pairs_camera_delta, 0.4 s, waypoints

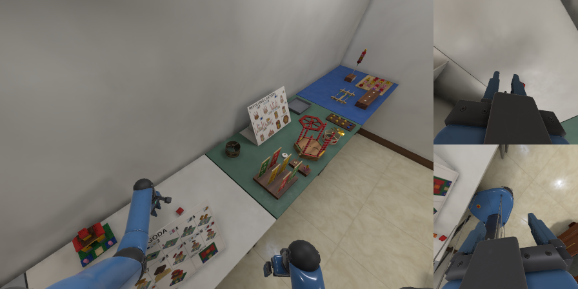R 221 438 649, 0 68 73, 100 2 -2, 94. L -304 331 947, 0 68 73, 29 -70 66, 28. Base. Camera 1025, 0 -68 -73

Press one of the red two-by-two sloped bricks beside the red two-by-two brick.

R: position x=+0 y=+0 z=+0 | L: position x=+103 y=-16 z=+39 rotation rx=+0.2 ry=+14.1 rz=+14.6 | base forward=+0 left=+0 turn_left=+0.0
